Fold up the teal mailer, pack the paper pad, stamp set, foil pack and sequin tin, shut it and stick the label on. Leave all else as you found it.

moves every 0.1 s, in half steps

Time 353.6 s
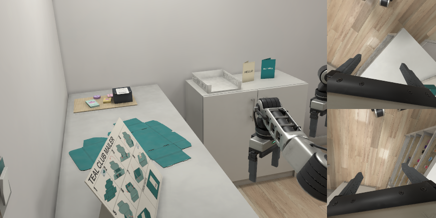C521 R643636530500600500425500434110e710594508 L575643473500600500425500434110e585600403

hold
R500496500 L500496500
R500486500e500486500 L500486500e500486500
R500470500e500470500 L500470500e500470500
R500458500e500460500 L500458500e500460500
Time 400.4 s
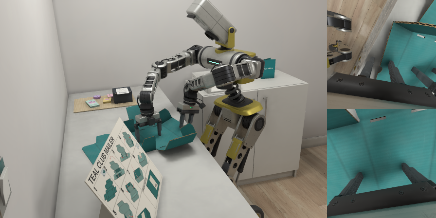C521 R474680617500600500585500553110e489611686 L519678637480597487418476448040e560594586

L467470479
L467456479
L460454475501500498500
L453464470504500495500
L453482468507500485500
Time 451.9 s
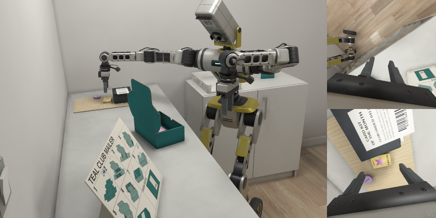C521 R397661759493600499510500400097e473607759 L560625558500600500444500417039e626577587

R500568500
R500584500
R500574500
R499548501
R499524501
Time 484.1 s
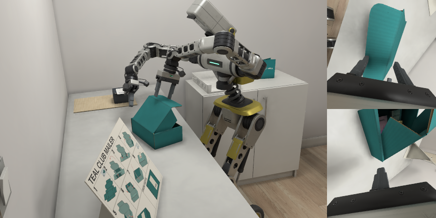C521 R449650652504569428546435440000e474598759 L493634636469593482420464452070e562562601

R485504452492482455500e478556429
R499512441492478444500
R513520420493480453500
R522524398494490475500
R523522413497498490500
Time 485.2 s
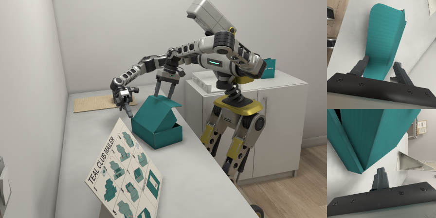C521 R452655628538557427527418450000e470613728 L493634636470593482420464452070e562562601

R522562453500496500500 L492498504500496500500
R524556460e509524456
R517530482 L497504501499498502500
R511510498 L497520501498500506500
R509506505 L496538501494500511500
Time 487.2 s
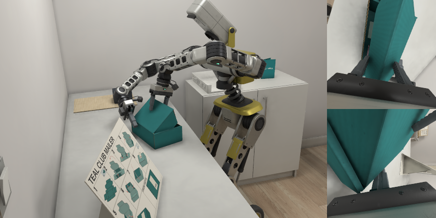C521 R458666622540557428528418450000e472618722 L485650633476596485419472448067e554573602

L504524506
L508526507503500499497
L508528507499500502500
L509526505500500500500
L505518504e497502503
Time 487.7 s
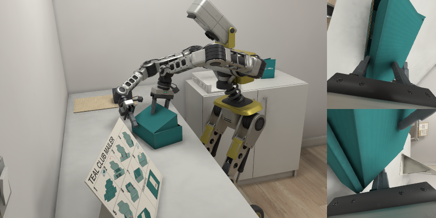C521 R458666622540557428528418450000e472618722 L487655634477596485419473448063e553575602

hold
hold
L500500500500500500500
hold
hold
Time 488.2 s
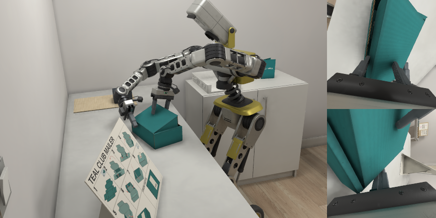C521 R458666622540557428528418450000e472618722 L487655634477596485419473448062e553574602

hold
hold
L507512504508500490500
L514522509513498481513
L516528510514498477500
R500502500 L512524508513500479506
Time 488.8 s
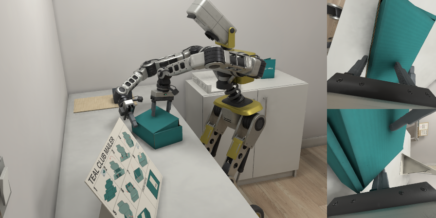C521 R458666622540557428528418450000e472618722 L489658636487599492417485446076e551579601

L510520508513500479500
L507516504513500481504
L505516504509500486500
L504516501
L504512501
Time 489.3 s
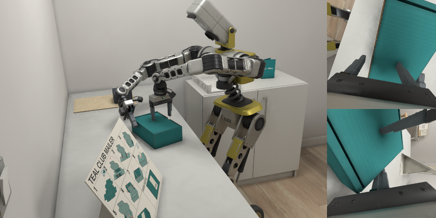C521 R458666622540557428528418450000e472618722 L490662636500600500416500445086e549585601

hold
hold
R483472513 L503474497
R466444531 L505442485501502498460e516464495
R455428559 L511438443501502498460
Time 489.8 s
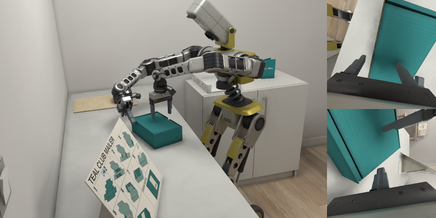C521 R454660625540557428528418450000e471615724 L491656635500600500416500446084e551581600

R453430581504500501500 L518458403501500498460
R451436595522502510500e494436561 L522472381500500500475
R458444604544504519500 L523478377
R468466614557506524500 L524480375
R473492622562506528500 L524482381e545502467
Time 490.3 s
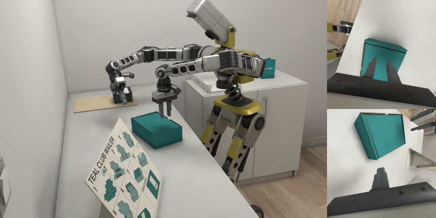C521 R443644651530579446535438430000e469598739 L497647604500600500416500446028e566580586

R476506627564506528500e511438535 L515486412
R477508629564506528530e512442527 L510490446
R478508628564506528500 L505494474
R480508628564506528500
R480508628564506528500
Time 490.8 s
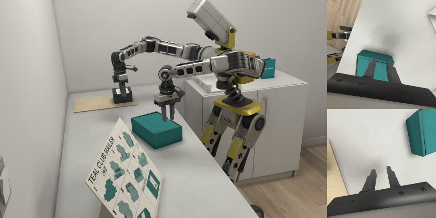C521 R436646685503600499539498408030e472586748 L500645591500600501416500446028e571579583

R480508628564508528500e509476511
R480508628566508529500
R478508628566506529500
R478508628565506526500
R478512626563506526500
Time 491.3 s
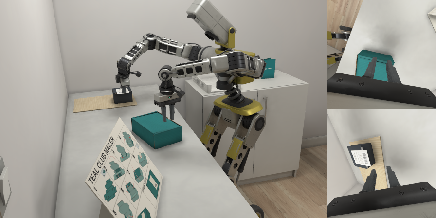C521 R430648720480581555526558423030e474583751 L500645591500600500416500446028e571579583

R483532611554506523500
R487552588540504518500e491546508
R491556552524502510500e491554508
R496548518e493534496
R500528500e498512495
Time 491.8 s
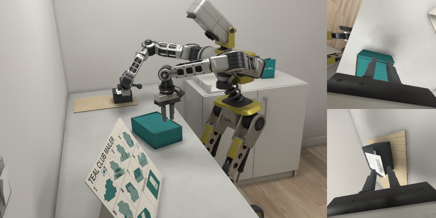C521 R427659739473557577514582444030e472592752 L499645591500600500416500446028e571579583

hold
hold
hold
R499498510
R497498522
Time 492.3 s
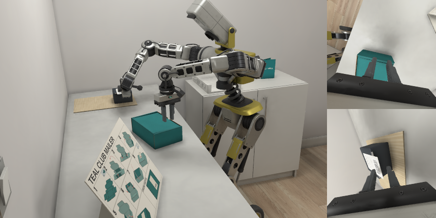C521 R427660739472557577514582444030e472593752 L500645591500600500416500446028e571579583

R495498526
R497496522502498501486
R499486515e506500519
R501478504500500500500e505502516
R500484500e502500507 L500500500
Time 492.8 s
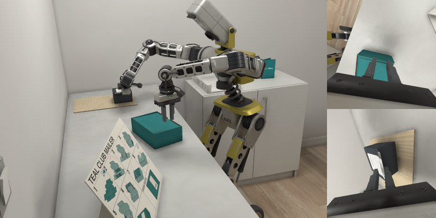C521 R426657744472557577514582444016e474593758 L500645591500600500416500446028e571579583

Re500498500
hold
R500500500500500500484
hold
hold
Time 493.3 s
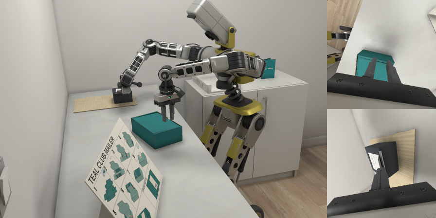C521 R426657744472557577514582444000e474593758 L500645591500600500416500446028e571579583

hold
hold
hold
R500464500
R499428497
R505404480
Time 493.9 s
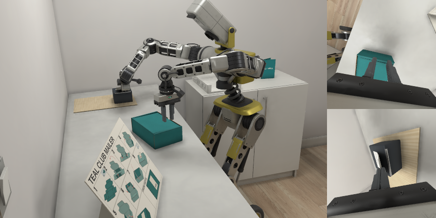C521 R426649744472557577514582444000e475590760 L499645591500600500416500446028e570579583

R511400461500498500500e506458489
R518428428500488500500e497462465
R524462398502474501500e491470446
R527486383502458501500
R528492381500444500500
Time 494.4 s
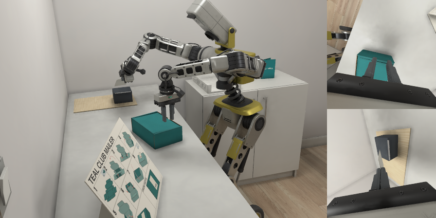C521 R432633723457557570524582448000e474581751 L500645591500600500416500446028e571579583

R530496381500438500500
R532496382500438500500e498480455
R532496380500438500500e501478454
R536496381502438501500e501484454
R543502386502438505500e501490454
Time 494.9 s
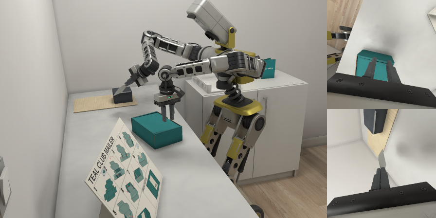C521 R441632690425556535548583471000e474577738 L500645591500600500416500446028e570579583

R552506391502436507500e505486453
R560508394501436509500
R566510398501438509500
R572516402501438509500
R577518406499438510500e505500455
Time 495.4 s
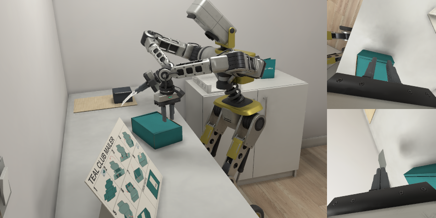C521 R458634661414549487549587503000e475575725 L500645591500600500416500446028e570579583

R578518406497436509500e505502460
R578518406497438508500e509506456
R578520408498452506500e509514442
R575518411499468504500e517516425
R555512432497484501500e518512434
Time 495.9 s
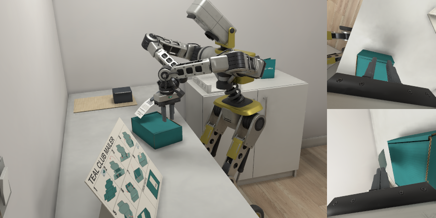C521 R480639636427543447537590522000e478577709 L500645591500600500416500446028e571579583

R533508460
R514504484500498500500
hold
R500498500
hold
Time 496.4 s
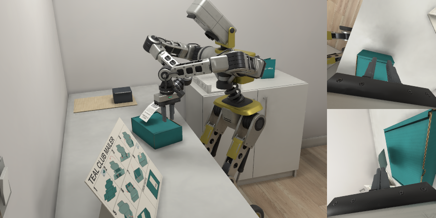C521 R485640631428542445536591523000e480579704 L500645591500600500416500446028e570579583

hold
hold
R500514500
R500530500 L497500503
R507534504 L483502524
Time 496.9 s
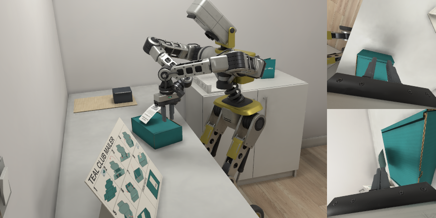C521 R485644631428542445536591523000e480581702 L499645591500600500416500446028e570579583

R514530509 L466504550
R515530511 L450506574
R514532509 L439508587500502500500
R512534508 L436510590e427510566
R510534508e506522481 L436514590e431512574
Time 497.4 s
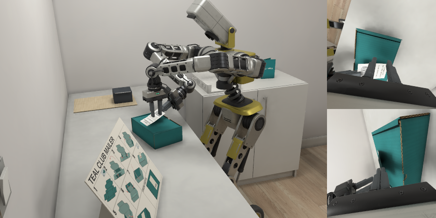C521 R488653634428542445536591523000e480587698 L484647613500600500415500447028e555582595

R511534506 L443534586500500500500e438528570
R508528503 L453554575e448542560
R503518503 L473556543e469536536
L491544514
L500536500
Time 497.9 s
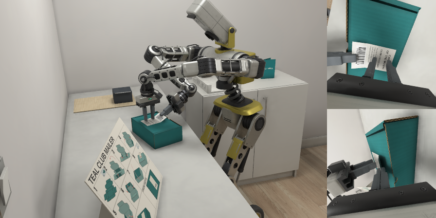C521 R490658634428542445536591523000e481591696 L475660625501600500415501447028e544590608

R502500501500500500510 L501530498
R502496501 L498518499
R506490502
R520486511
R530484523500500500500
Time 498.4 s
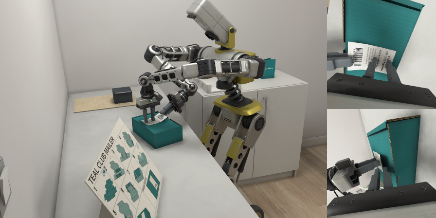C521 R491656636428542445536591522010e481591696 L476661626501600501415501447028e543592608

R516488541507500492500 L499512496
R477488554514504484500 L500510494
R443486563518506477500e465448609 L500498494
R426482568522506474500e471438636 L503484497
R417478565522504472500e486442647 L520476509
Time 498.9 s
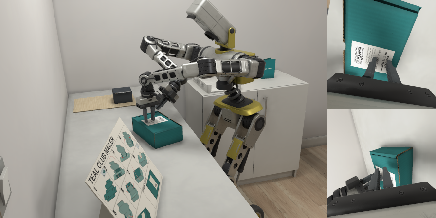C521 R480652652436562455552578534010e474581717 L476659626500600500415500447028e544591607

R411474556521504469540e497460645 L538478524
R407470551521506469540e503490628 L545494528
R408464547522504472540e509496603 L544510526
R424446544515502482534 L526516515
R447428537 L509516505
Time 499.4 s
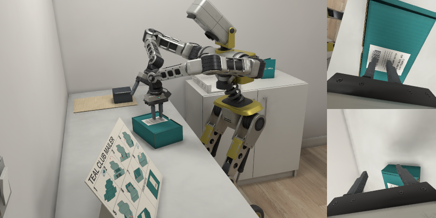C521 R458640665451581469569558543080e476575749 L485660632500600500415500447028e548585602

R473450523503500499500 L502518501
R491484508 L500520500
hold
hold
L501494498
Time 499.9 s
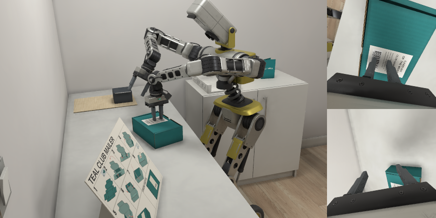C521 R456636666451582469569558543080e477574753 L486662632500600500415500447028e548587602

L497480497e503484503
L475476485
L456484474
R500500500 L451502471
L458514475
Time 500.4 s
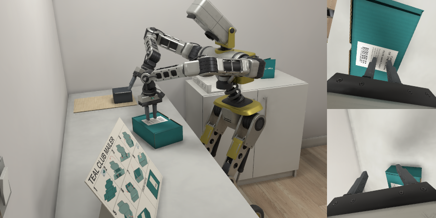C521 R456636666451582470569558544080e477574753 L477659626501600500415501447028e545589606

L475524485
L491526495
L498516499
L500514500
hold
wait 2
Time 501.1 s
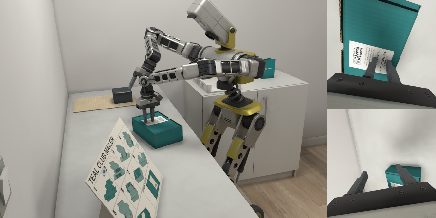C521 R456636667451582470569558543080e477574753 L475661625500600500415500447028e543592608

hold
R496502499
R494502498
hold
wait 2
L500486500
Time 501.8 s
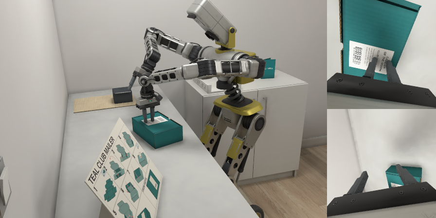C521 R455636666451582470569558543080e477574753 L475661625500600500415500447028e543592608

L506458496501500498540e508472496
L526436479500500500540e526450473
L551436461500500500540e548446447
L567448445502500501512e561454432
L574460437e573462430
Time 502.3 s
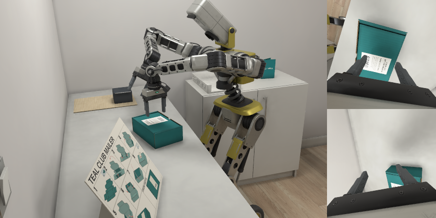C521 R455636666451582470569558544080e477574753 L486647616500600500415500447079e553581598

L579466436e577468435
L580466434e579474442
L580466434e581478449
L574468439
L546480463
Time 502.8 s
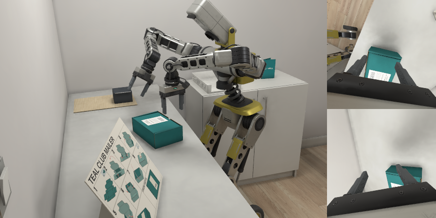C521 R455636666451582470569558544080e477574753 L507638599499600500415500447079e575574583

L517494489
L500502500499500497500
L500502500
hold
L500500500
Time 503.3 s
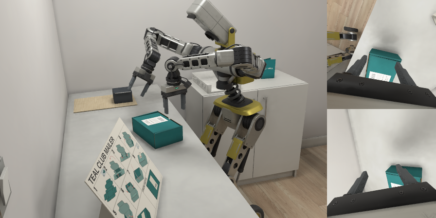C521 R455636666451582470569558543080e477574753 L508638599500600500415500447079e577574582

hold
hold
hold
hold
hold
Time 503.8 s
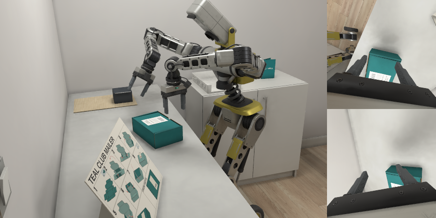C521 R455636666451582470569558543080e477574753 L507638599500600500415500447079e577574582

done
